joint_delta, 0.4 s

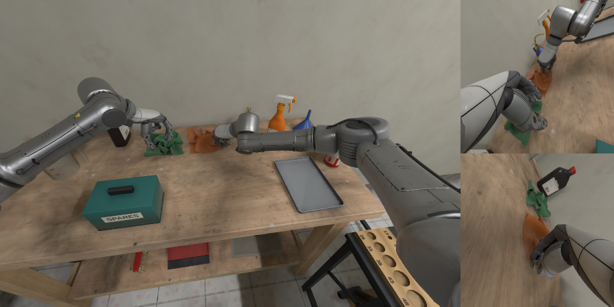R joints 71 39 -87 81 45 -27 15, 809 -73 182, 42 -12 -90, 45 89 9, 0, tips 18 45 132, 25 60 135, 6 59 133, -11 47 60. L joints 56 51 -42 108 69 -71 15, 684 164 322, 0 0 -100, -71 70 0, 43, tips 14 -21 135, 26 -80 136, 6 -81 135, -11 -43 72. Torso joints 750. Base. Head -8 42. Camera 140 -11 734, 73 -10 -67, -14 -99 0

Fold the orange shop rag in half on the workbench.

R511535503574514451525500t500509497i499493498m500495498r500500500 L500500500500500500500501t500500500i500500500m500500500r500500500 B500500500
